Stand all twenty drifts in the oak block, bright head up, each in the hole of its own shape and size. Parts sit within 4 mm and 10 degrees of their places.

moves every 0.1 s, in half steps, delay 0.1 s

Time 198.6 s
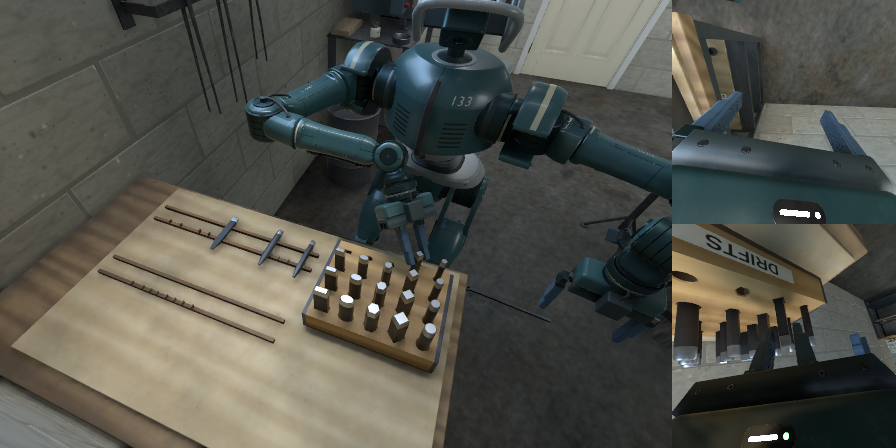C547 R547638354527571435592500539025e465599426 L612639321500600500584500446110e673601363

R500466500
R500452500
R497450502499504496500
R487458506499510488500
R477468509500522476500
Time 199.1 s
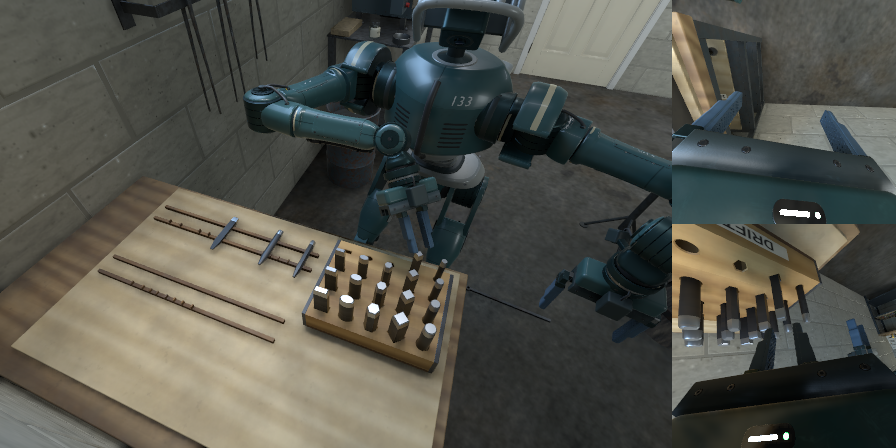C547 R546627355528570434593498537025e465594426 L612639321499600500584500446110e673601363

R470478509501534463500
R465488512501544451500
R459494514498554441500
R451500517500562432500
R447504519500566430500
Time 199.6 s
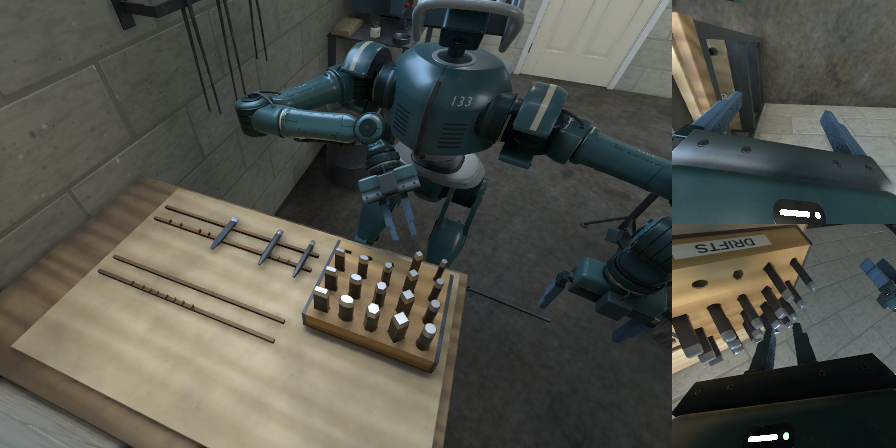C547 R536623358527558423590456499025e457602435 L612639321499600500584500446110e673601363

R443510519501568427500
R441514520501568427500
R438518523501568427500
R436522524500568425500
R436526527500570425500
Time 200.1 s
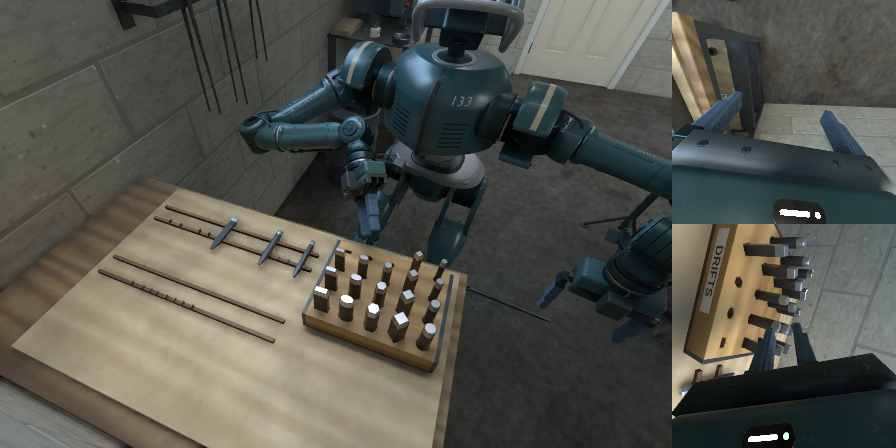C547 R520626364509546412526413457025e454623448 L612639321499600500584500446110e673601363

R439528527498570426500
R440530526499568428500
R440532529500570425500
R444532531500570425500
R450534529501568427500
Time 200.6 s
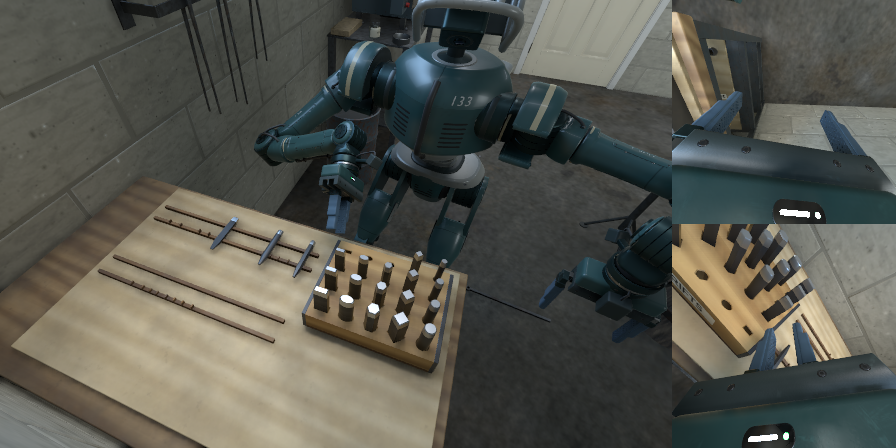C547 R503634371483550415438427470025e459642458 L612639321499600500584500446110e673601363

R454534529501568427500e515520514
R460534527501568427500e485482513
R466532525500566430500e469462511
R476532521499562435500e475470510
R485528513499546452500e484482508
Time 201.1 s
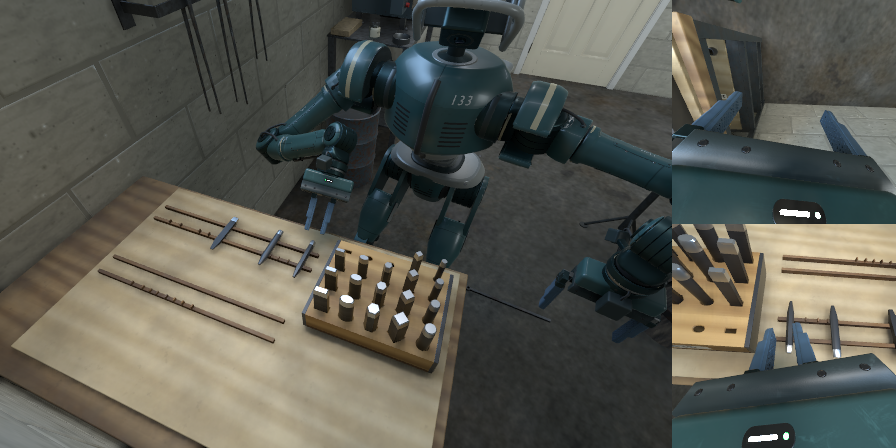C547 R492643379474567430404486523025e460643463 L612639321499600499584500446110e673600363

R493524504500520478500e488488511
R498518501501504494500e494494509
Re499498506
hold
hold
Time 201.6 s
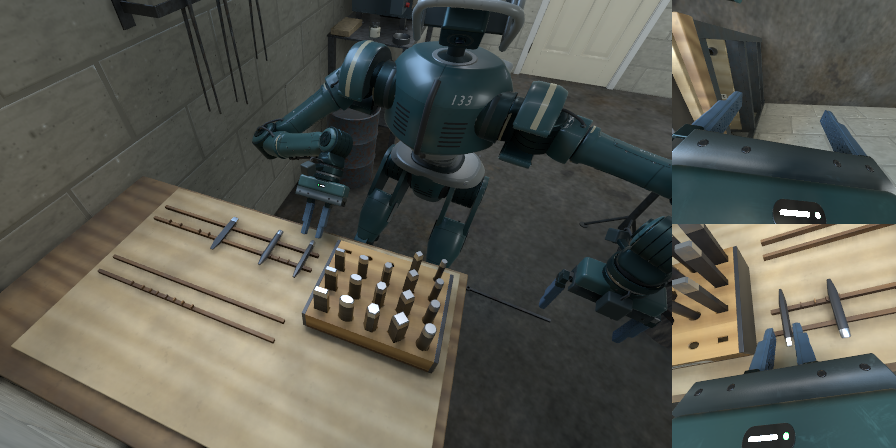C547 R490648380474571434407501537025e457641465 L612638321499600499584500446110e673600363

hold
hold
R498510497
R496522493
R496532493
R497534495
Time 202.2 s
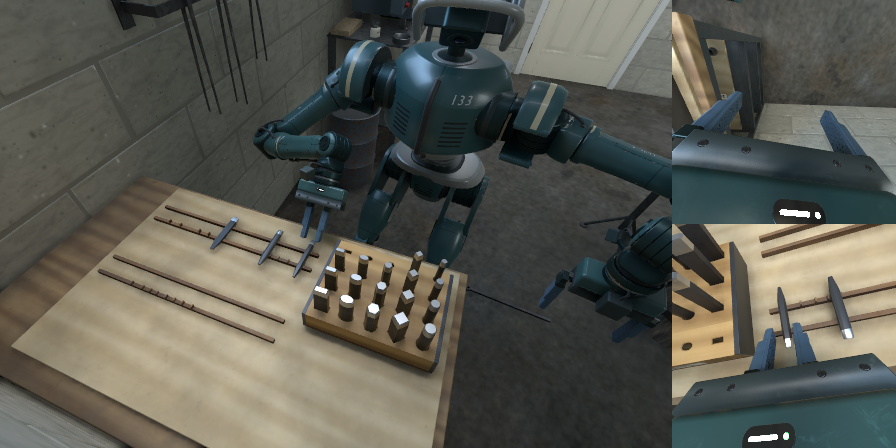C547 R490651379474571435407501537025e458641466 L612639321500600500584500446110e673600363

R499534498
R500530500
R500522500
R500512500
R500506500
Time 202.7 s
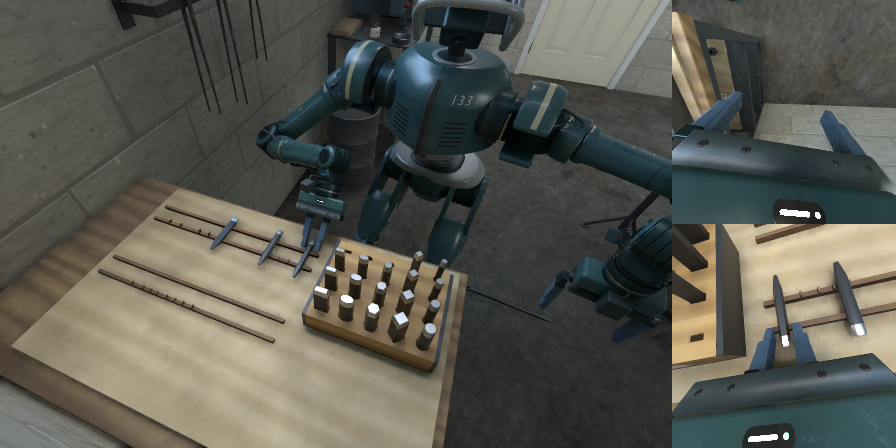C547 R490659379474571434407501537025e459644470 L612639321499600500584500446110e673600363

hold
hold
hold
R500500500500500500475
hold
hold
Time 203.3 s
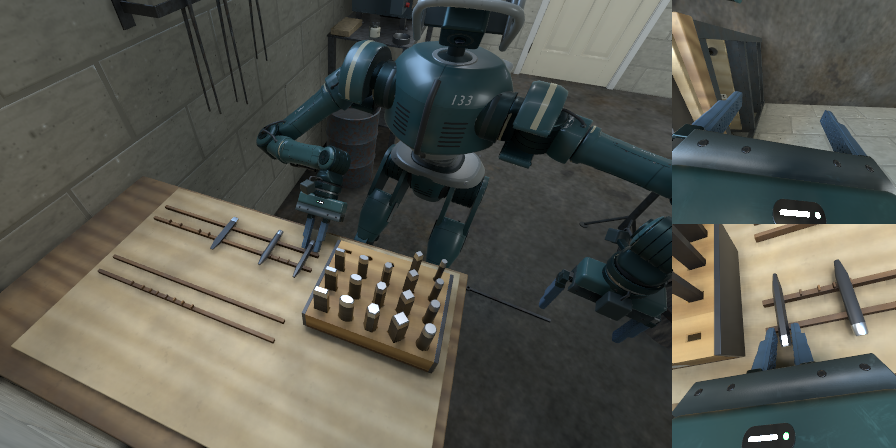C547 R490659379474571434407501537016e459644470 L612639321499600500584500446110e673600363

hold
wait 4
R500492500
R500480500
R500464500
R502450499499498503500
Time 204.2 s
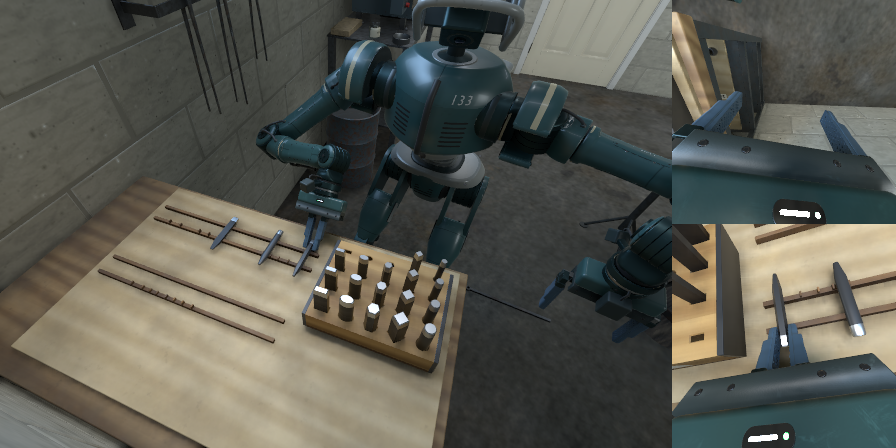C547 R490658379474571435407501537013e459644469 L612639321500600500584500446110e673600363

R505438497503488512500
R510430493509476523500
R515422487512464533500e481442443
R522422485518456541500e473412439
R528426484521448549500e480406439
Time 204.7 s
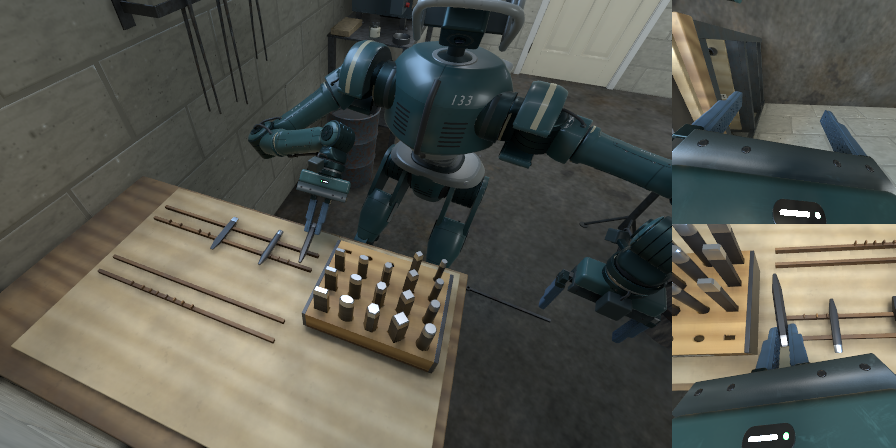C547 R492640377474571434403484520013e455634458 L612639321500600500584500446110e673600363

R533428480522440553500e489402445
R539436479522436557500e497400449
R546444479524432561500
R552454477527430564500
R555464477525430565500
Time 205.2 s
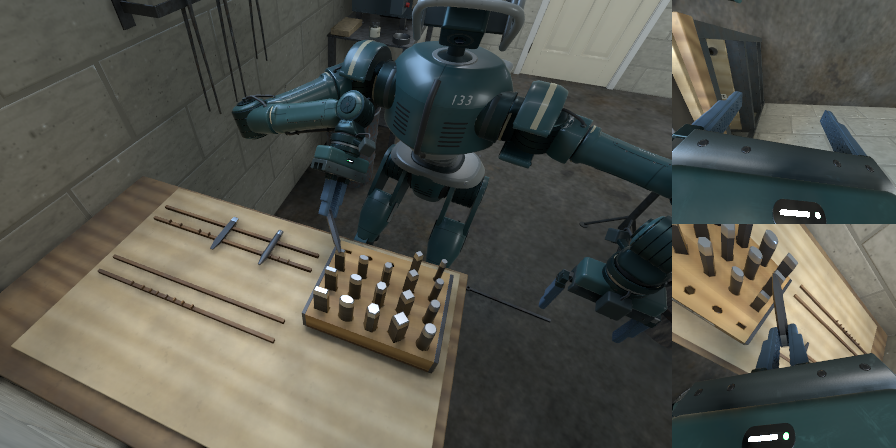C547 R501622372475572435431440461013e453608443 L612638321500600499584500446110e673600363

R557474478525428565500
R559482477525428565500
R558492475527430564500
R556498476527430564500
R555504477527430564500
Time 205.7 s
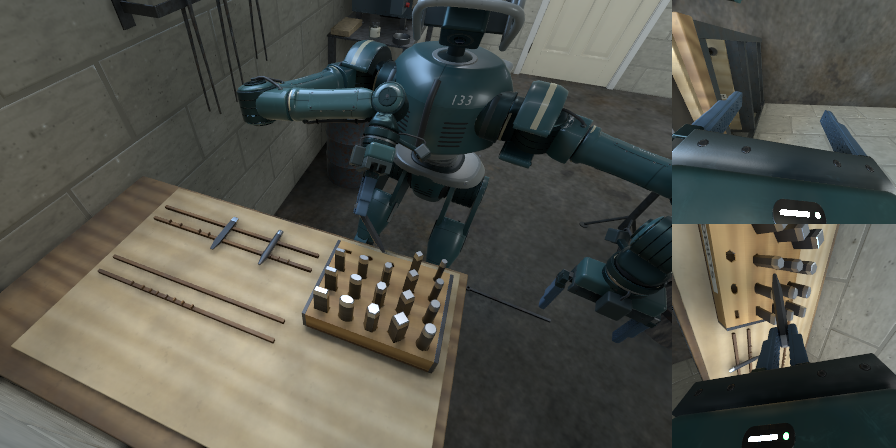C547 R517616366474572435515437424013e463591429 L612639321500600499584500446110e673600363

R553508478526430562500
R547512480522436557500
R542516484522442553500
R534518486518452544500
R525520490514462534500
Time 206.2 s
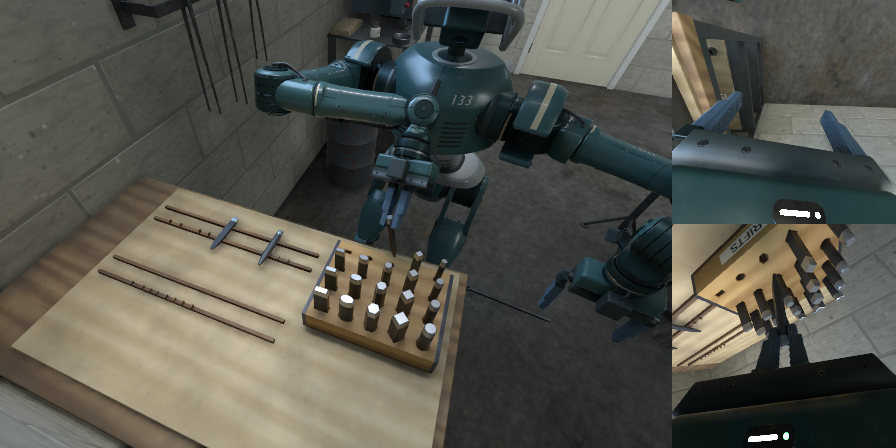C547 R531619360474571435583483447013e474580420 L612639321500600500584500446110e673600363

R513520494508478519500
R503520498
R500512500
hold
R501500502
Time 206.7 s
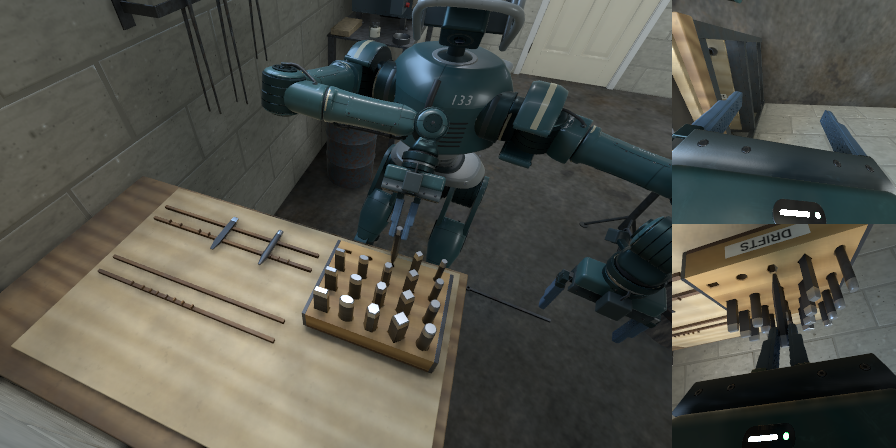C547 R534624358474571435593500463013e477579418 L612639321500600500584500446110e673600363

hold
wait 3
R498508501499500503500
R498516501
R498524501499500503500
R500530500
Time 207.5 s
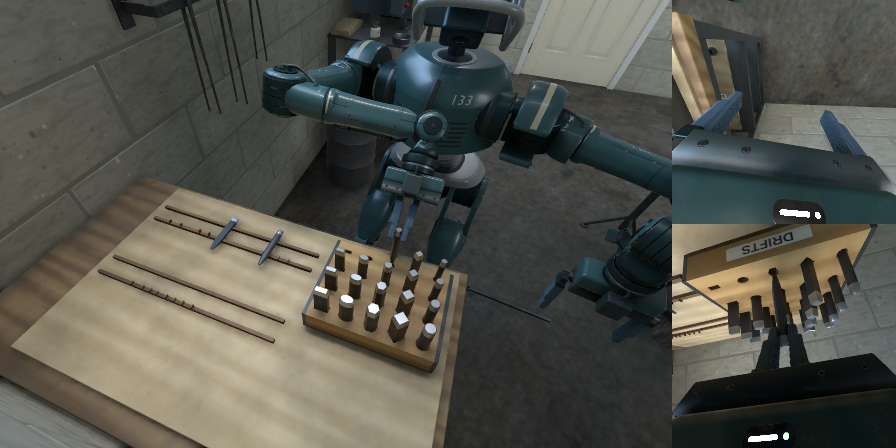C547 R534626359473571435593500462013e477580418 L612639321499600500584500446110e673600363

R500536500
R500536500
R500532500
R500526500
R500518500
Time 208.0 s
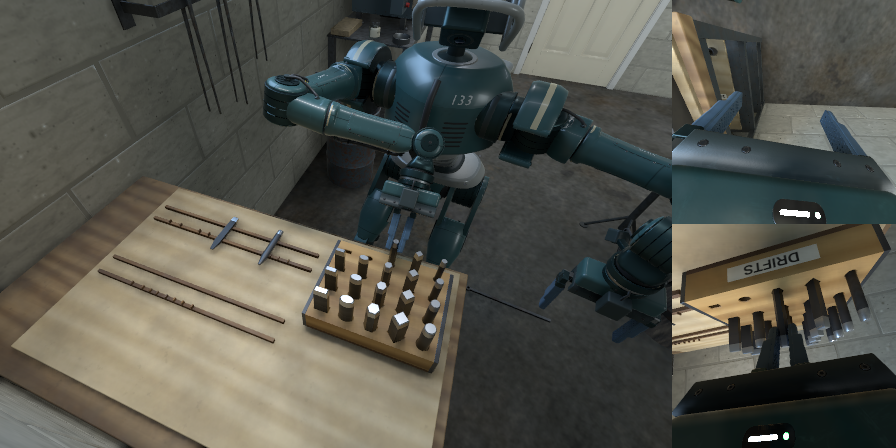C547 R534635359473571435593501462013e478584416 L612639321500600500584500446110e673600363

R500512500
hold
hold
R500500500500500500513
hold
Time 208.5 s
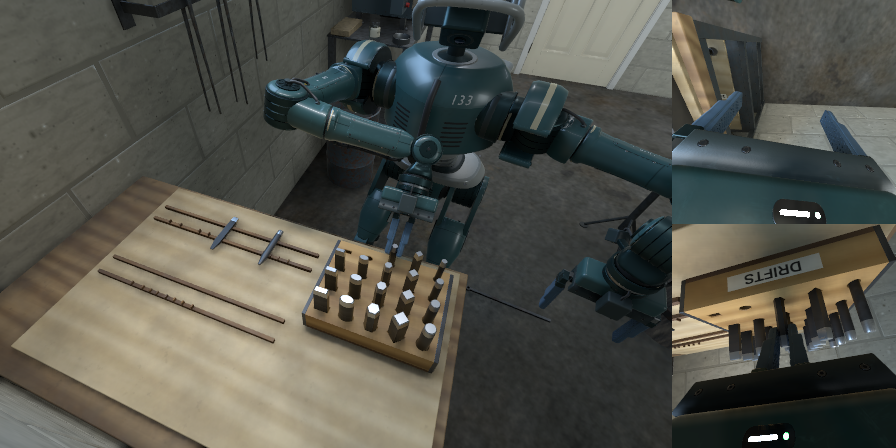C547 R534638359473571435593501462013e478586416 L612639321499600500584500446110e673600363

hold
hold
R500498500
R500488500
R500476500
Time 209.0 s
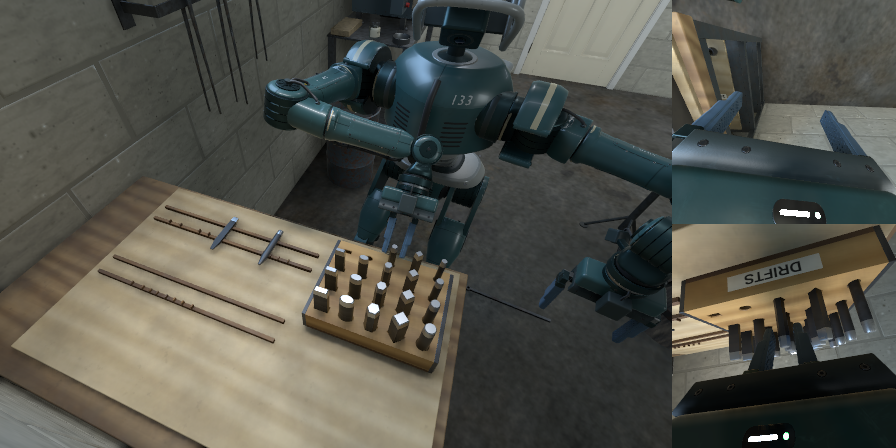C547 R534638359473571435593501462026e478586416 L612639321499600500584500446110e673600363

R500460500
R498448501499502498500
R487454506497514488500
R475466512490526475500e472508519
R461478517484540462500
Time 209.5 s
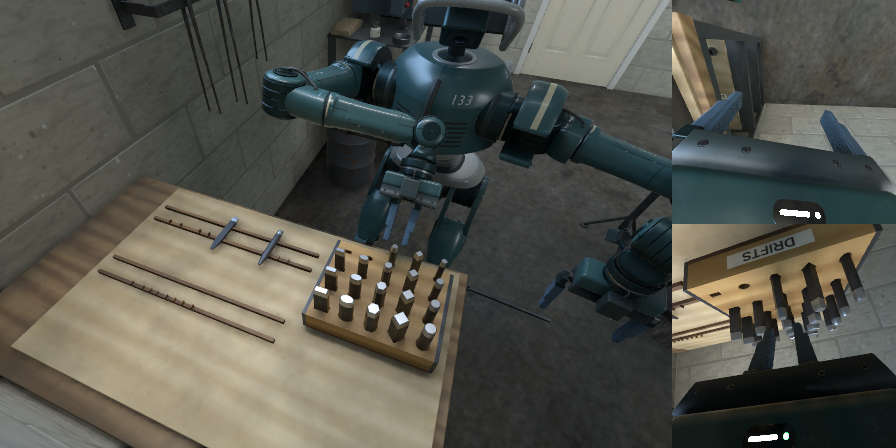C547 R533628359473571435591497458026e477581418 L612639321499600500584500446110e673600363

R452490523480550453500
R445498525478558447500
R440504529475562442500
R433510533474566438500
R429516534474570438500
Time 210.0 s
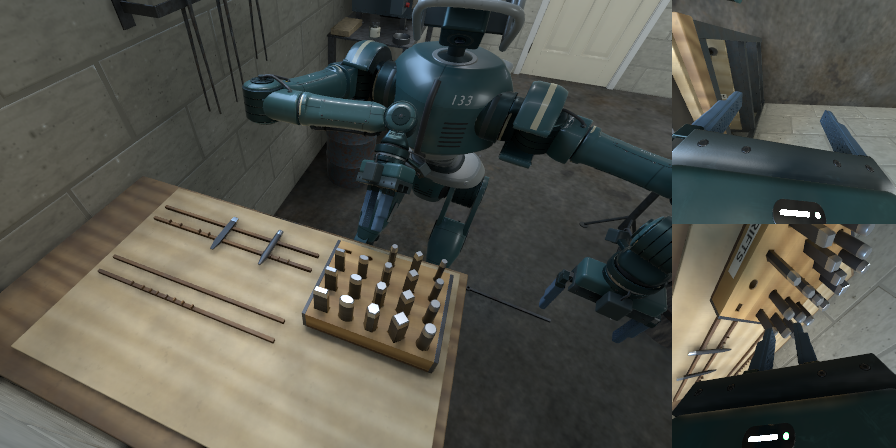C547 R519625366473571435550452427026e464590428 L612639321499600500584500446110e673600363

R426520533473570436500
R425524536473570436500
R424528537473572436500
R425528536472572434500
R427530535472570434500
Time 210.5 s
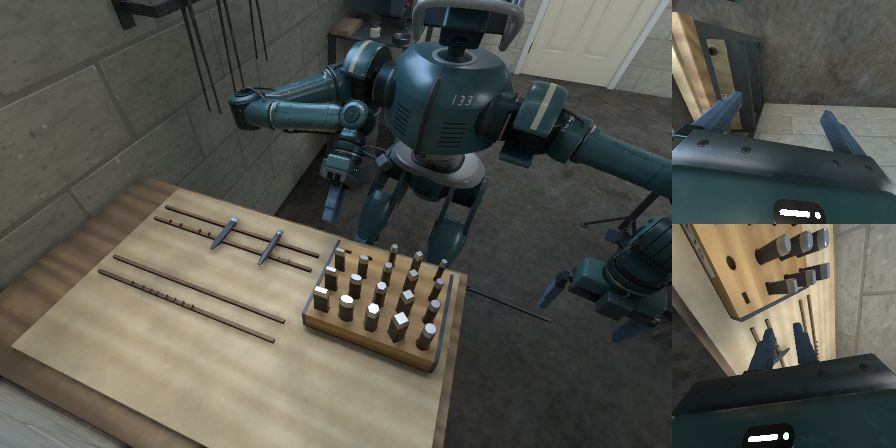C547 R499630375474572435462431439026e450607449 L612639321499600500584500446110e673600363

R427532535473568436500
R430532533474568438500
R436532531476566439500
R441532528477562445500
R448530523479554451500
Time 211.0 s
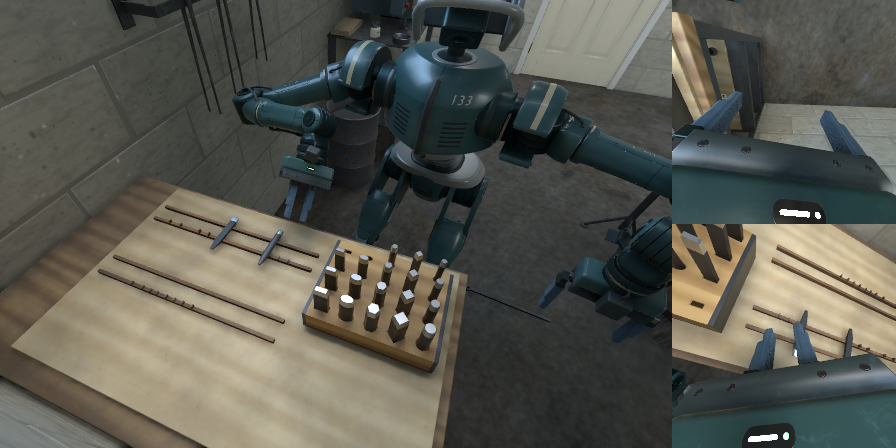C547 R480639384475572435406466499026e446618476 L612639321499600500584500446110e673600363

R459528518483544461500
R470528516487534470500
R484526508493520483500
R495522503
R500514500
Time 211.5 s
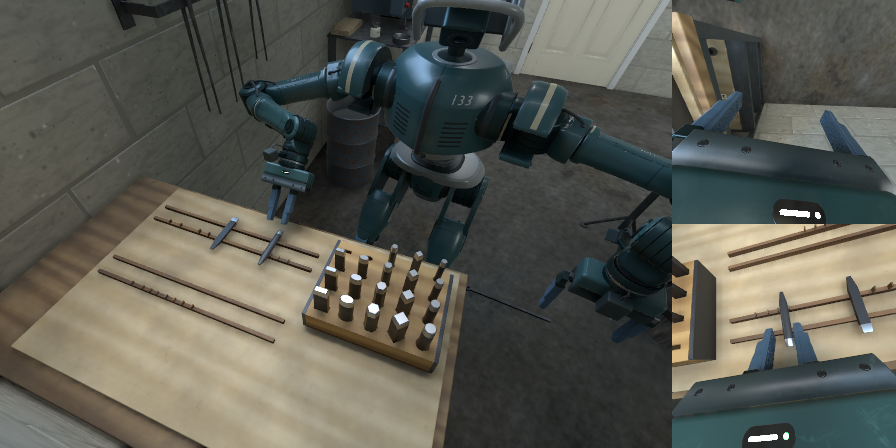C547 R470647389474571435407500537026e448620490 L612639321499600500584500446110e673600363

hold
hold
hold
hold
R497508492
R495520486
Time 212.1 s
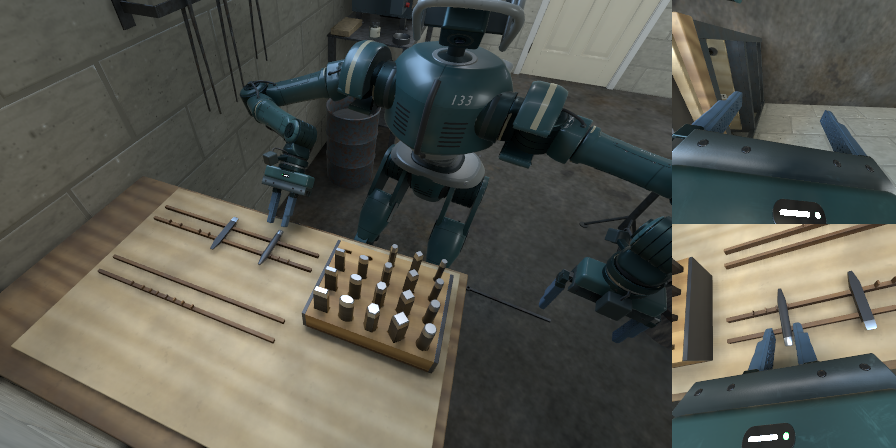C547 R470649389474571435407500537026e448621490 L612639321499600500584500446110e673600363

R495530489
R497534495
R499534498499498498500
R500532500
R500522500
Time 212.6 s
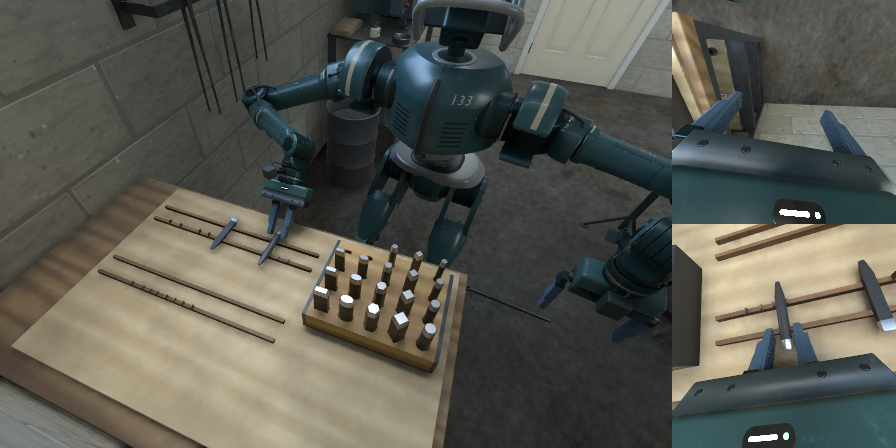C547 R469657387475571434407501537026e449624490 L612639321499600500584500446110e673600363

R502512499
R500506500
hold
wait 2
R500500500500500500474
hold
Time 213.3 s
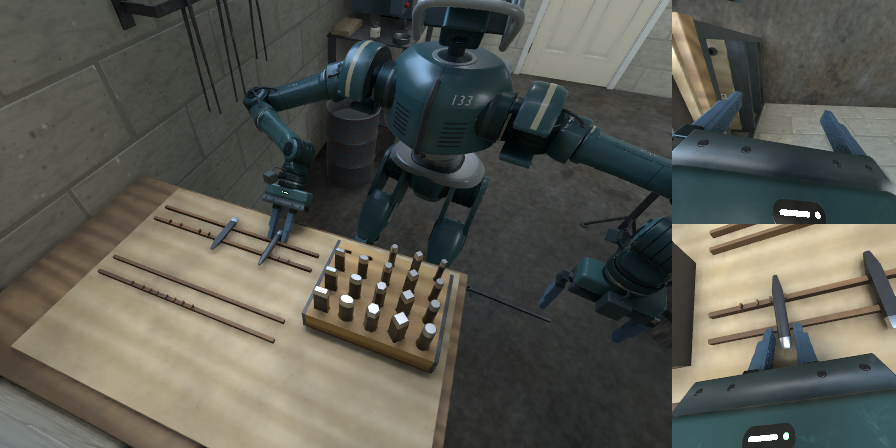C547 R469660387475571434407501537026e449625490 L612639321499600500584500446110e673600363

hold
hold
hold
hold
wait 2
R500490500
